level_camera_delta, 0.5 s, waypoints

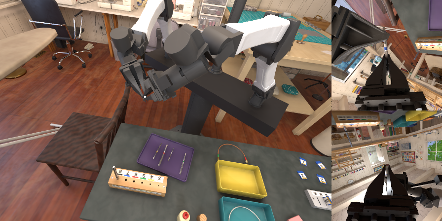R -37 350 392, 43 20 -88, 88 -30 36, 6. L -32 313 355, -77 63 -7, 55 61 -57, 6. Camera 547, 7 72 69, 100 -9 0

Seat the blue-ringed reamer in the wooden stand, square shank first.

R500498500499499500515 L500501499500500500494
